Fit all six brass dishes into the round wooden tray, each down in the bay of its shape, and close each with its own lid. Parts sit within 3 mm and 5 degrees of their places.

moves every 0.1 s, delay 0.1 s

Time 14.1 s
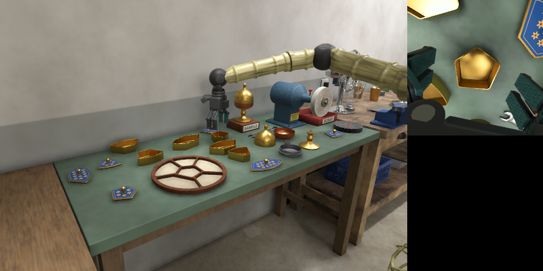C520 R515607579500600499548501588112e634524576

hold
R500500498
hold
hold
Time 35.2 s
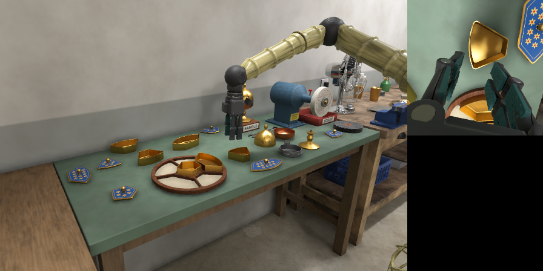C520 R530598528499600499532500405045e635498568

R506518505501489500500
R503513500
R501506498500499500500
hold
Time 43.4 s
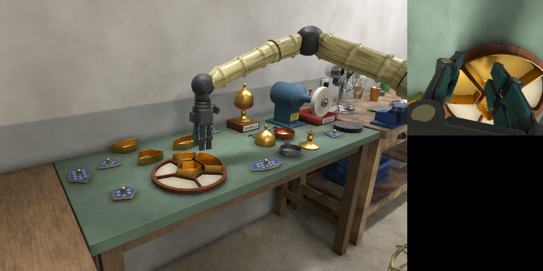C520 R499604514499600499546500411045e607506551

R521502494500492499500
R513501496500496499500
hold
hold
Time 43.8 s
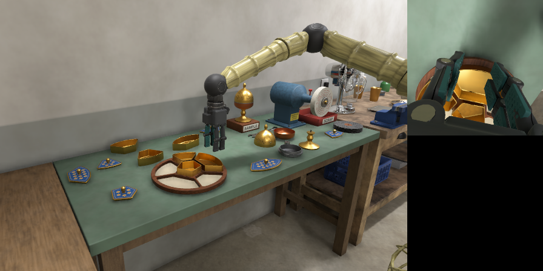C520 R509604512499600499557500418045e613504556

hold
B500500502
R501500498 B500500511
B500500526
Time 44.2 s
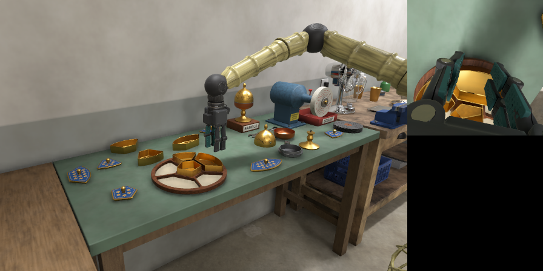C520 R510604512500600499557499418045e613504555

R499501497 B500500542
R499501496 B500500554
R500500496500499500500 B500500562
B500500566
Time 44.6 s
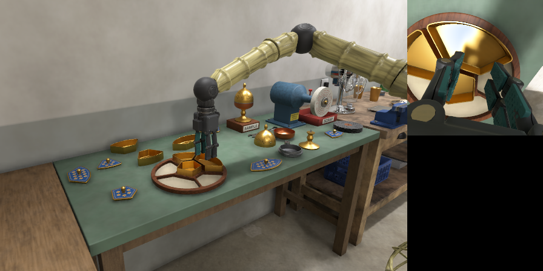C520 R498604489500600499566499425045e596504545

B500500564
R500500499 B500500556
B500500545
B500500529
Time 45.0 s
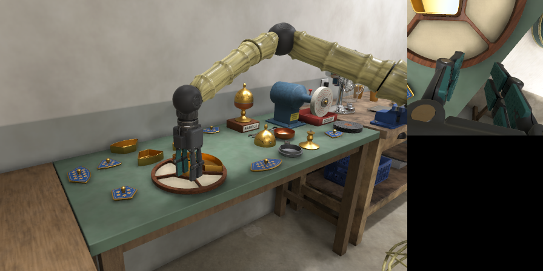C520 R486604451500600499580499440045e571504525

R502500501 B501500513
R502500502500501500500 B505500503
B514500499
B524500499
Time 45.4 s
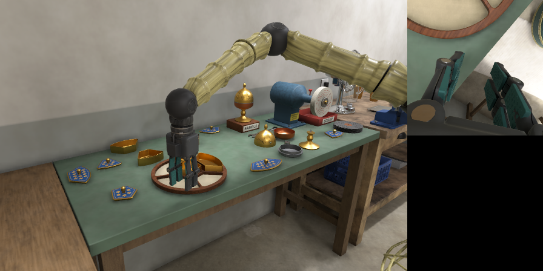C520 R483603441500600499582499443045e564504518

B533500499
B542500499
B549500499
B554500500
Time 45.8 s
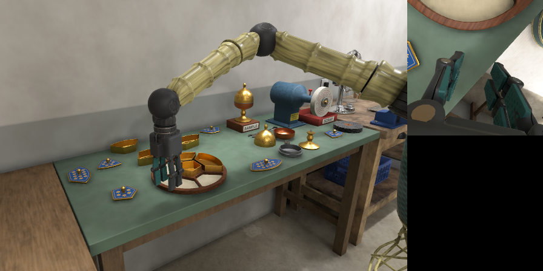C520 R469604440500600499582499443045e549505517

B557500500
B560500500
B560500502
B557500501
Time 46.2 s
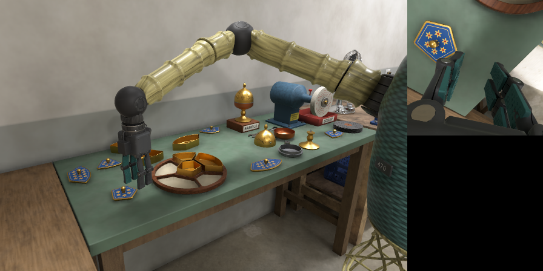C520 R446601439499600499582500443045e524506518

B553500500
R501499505 B547500499
B540500499
B532500499
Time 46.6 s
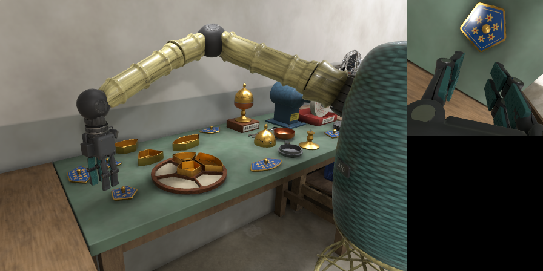C520 R421603442500600498582499443045e501507518

B522500500
B510500501
B503500496
B500500483
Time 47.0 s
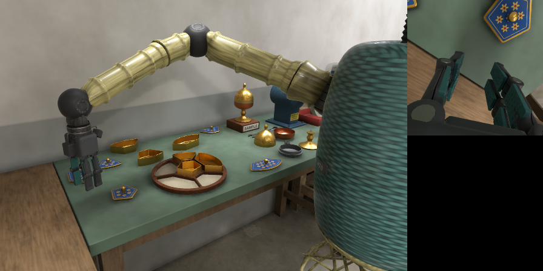C520 R411604440500600499582499443045e491506517

B499500466
R503499508 B499500452
R503499508 B500500441
R501501502 B500500434
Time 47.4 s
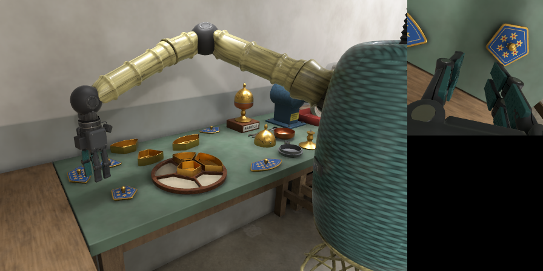C520 R415604459500600499577499436045e503506530

B499500434
B499500437
B500500445
B500500458
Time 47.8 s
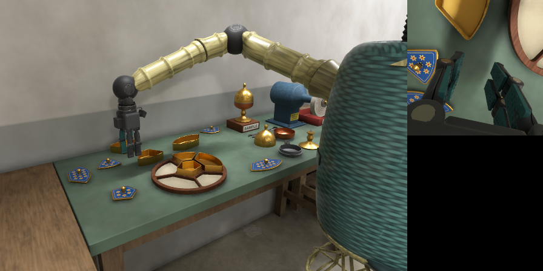C520 R432603500499600498562499422045e529506549

B500500473
R499501501 B500500488
R499501500
hold
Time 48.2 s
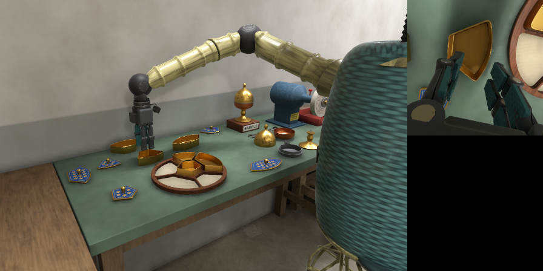C520 R440603515500600499555499417045e542506556

hold
hold
R499502500
hold
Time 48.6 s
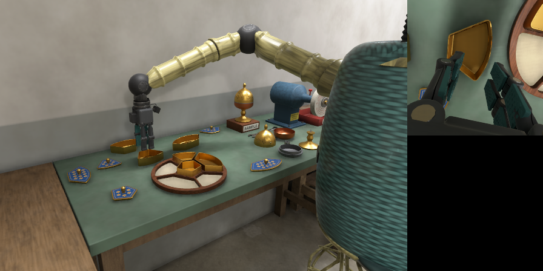C520 R440603514500600499555499417045e541506556

hold
hold
hold
R502502498500498500500
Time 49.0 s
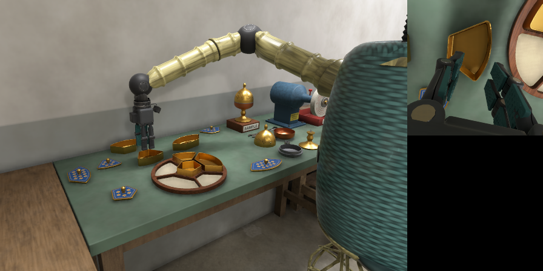C520 R440603514500600499555499417045e541506556

R507502497500496500500
R511505495501494500500
R513507494501493499500
R510508495501495499500
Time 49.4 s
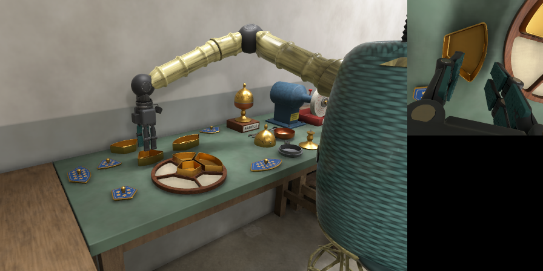C520 R443604513499600499560500420045e543506557

R504508497
R501506499500499500500
hold
hold
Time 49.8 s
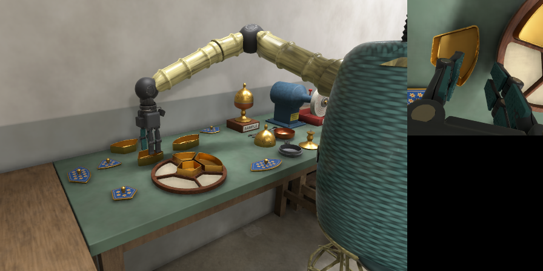C520 R446606512500600500564500423045e544506558

hold
hold
R498502500
R497503501
R497503501
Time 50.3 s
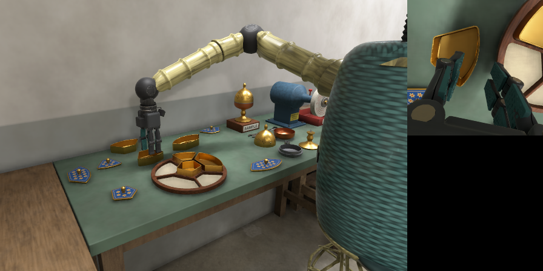C520 R446607512500600500564500423045e544506558

hold
R498502500
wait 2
R501508502500500499477
R503515504
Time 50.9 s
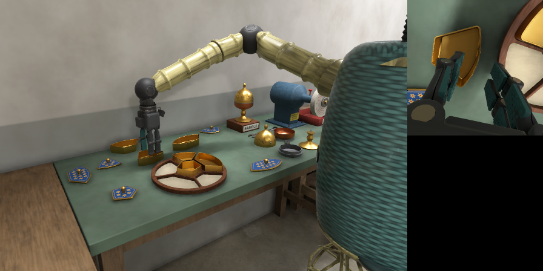C520 R446607512500600500564500423045e543507558

R502521503
R499522501
R498518500
R499512500
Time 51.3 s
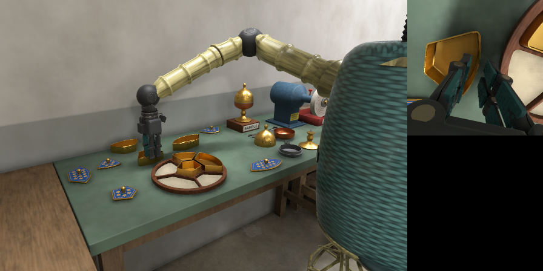C520 R447614513501600500564499423022e543510559

R499506500
hold
R498501499500500500478
hold
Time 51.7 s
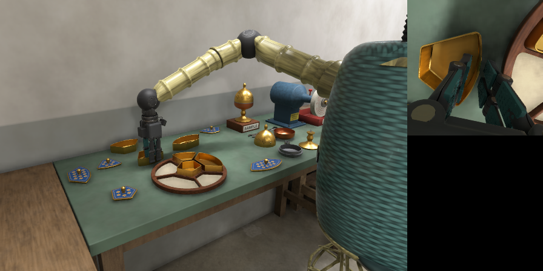C520 R447617514501600500564500423022e542511559

hold
hold
hold
hold
R499495500
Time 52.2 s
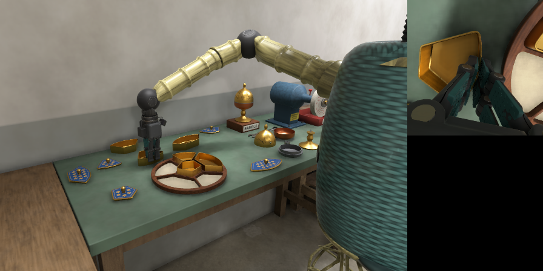C520 R447617513501600500564500423005e542511559

R500486499
R508474493500499500500
R518467486500498499500
R531469478500496499500
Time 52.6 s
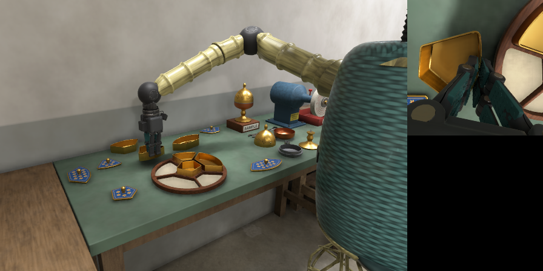C520 R450609511500600500565500424005e544508559

R541476471500495499500
R546483467500495500500
R548488465500494499500
R549492464500494499500
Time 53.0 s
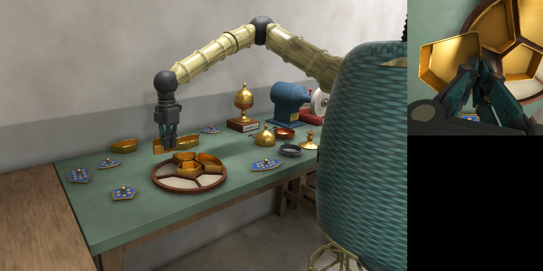C520 R468598499500600500570500429005e554498562

R549495465500494499500
R549498465500494499500
R550502465499494499500
R547507466499495499500e519497509
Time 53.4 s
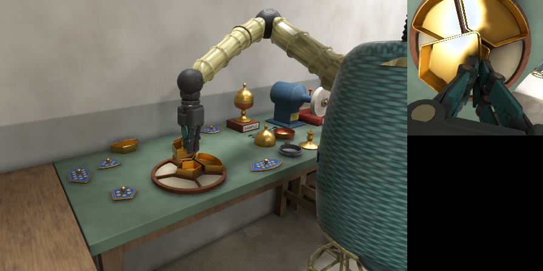C520 R490596484499600500576501435005e560491562

R543512469500495499500e513500507
R533517476500496499500
R522520483499497499500
R512518490
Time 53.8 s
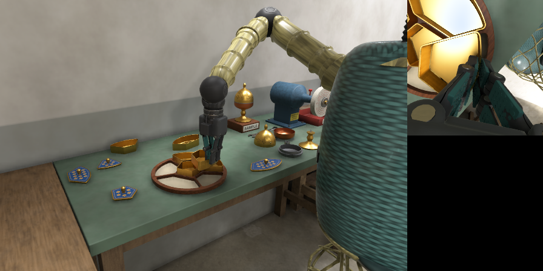C520 R507601472500600500580500441005e560490561

R504514496
R500508499
hold
hold
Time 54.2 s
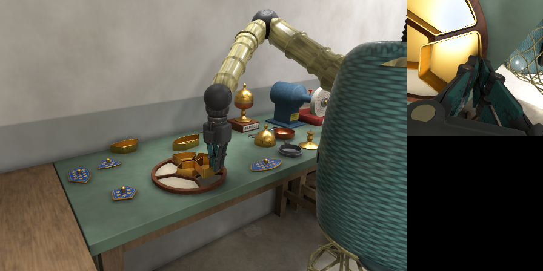C520 R509605470500600499581499441005e557492561

R499505499501500500500
R499508498
R499511498501499501500
R499512499
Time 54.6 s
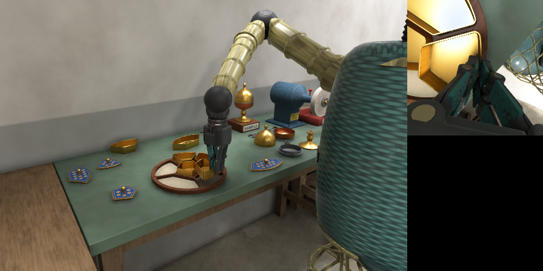C520 R510607470500600500581500441005e556492560

R499512499500500500500
R498511500
R498510500
R499508499
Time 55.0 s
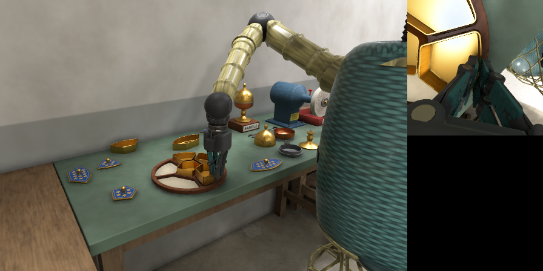C520 R510612470500600500581500442005e554495560

R499507500
R498507500
R498506500
R499504500
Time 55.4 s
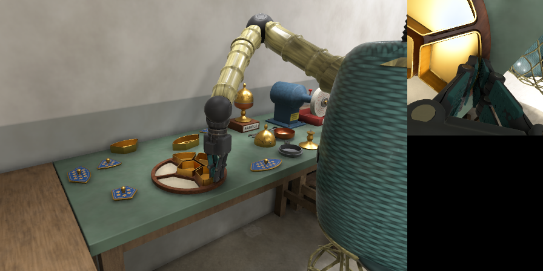C520 R510615470500600500581500442005e552496559

hold
hold
R499501499
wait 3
R498502500500500500514
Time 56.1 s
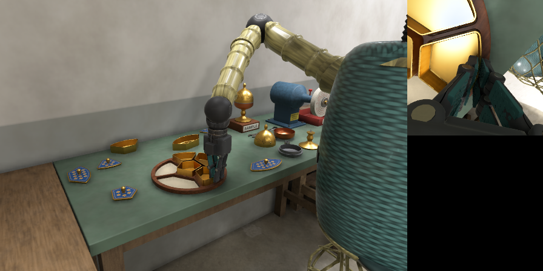C520 R510615470500600500581501441005e552496559

R498502500500500500510
hold
R499501499
R499498499500500500529
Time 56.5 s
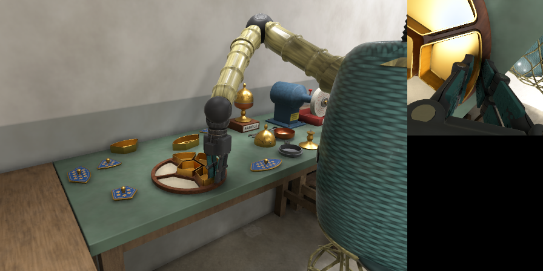C520 R509615470499600500581501441016e552496559

R499492500
R497487502501498499500
R491484506501495499500
R480484511500490500500
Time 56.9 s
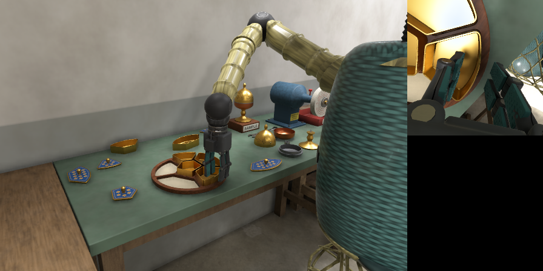C520 R509611470500600501582501442045e554494559

R466485520500484500500
R457487526500479499500
R452490529500476499500
R449491531501474500500
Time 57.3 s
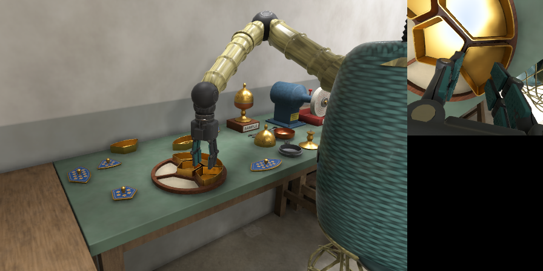C520 R497604478500600500593500463045e557494562

R449492531501474501500e510514513
R449494531500474500500
R450495532500474500500
R449495531501474501500
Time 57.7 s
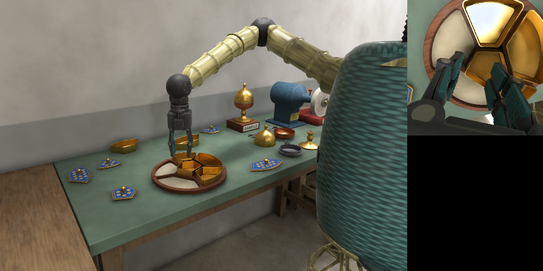C520 R475600492501600500600499501045e555500563

R449496530501474501500
R449496530501474501500
R449498532501474500500
R449498531501474501500
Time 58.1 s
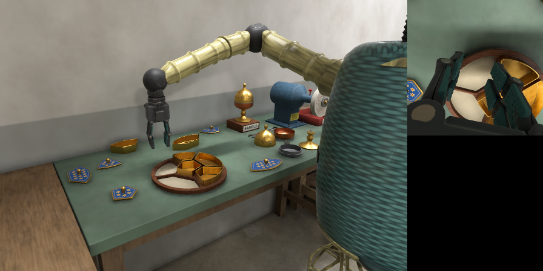C520 R453597506501600500592500540045e549506562

R448499531501473501500
R448500531501473501500
R448502531501474501500
R449505531501474501500
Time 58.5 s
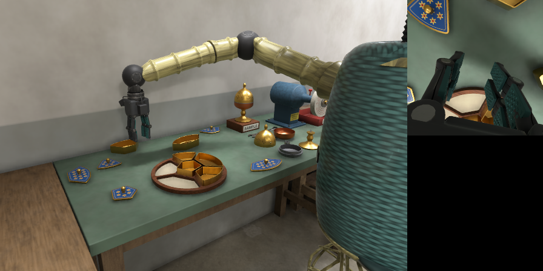C520 R432596520501600500569500573045e538514556

R449508531501474501500
R453513528501476501500
R461519522501481501500
R473522515502487501500
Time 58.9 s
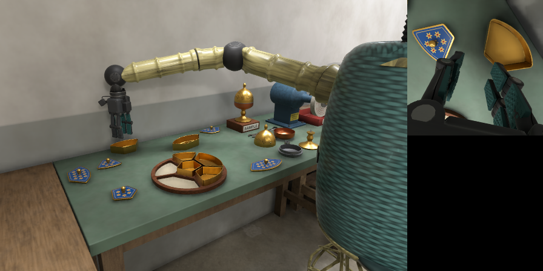C520 R411598533501600499536501593045e525524546

R485520507502493501500
R494514503
hold
R501502502
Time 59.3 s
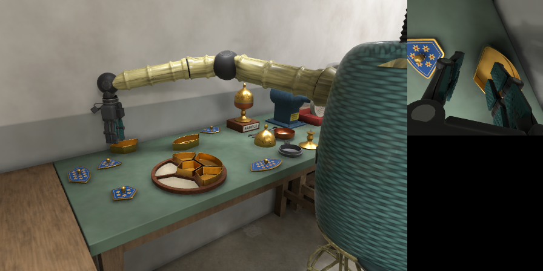C520 R403606537501600500524499597045e520531541

hold
hold
hold
hold
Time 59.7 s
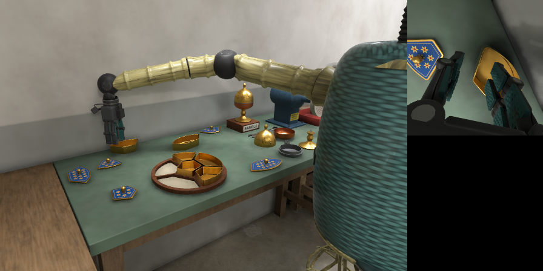C520 R404606538500600501524499597045e522530544

R497502497
hold
hold
R495511498500501500478
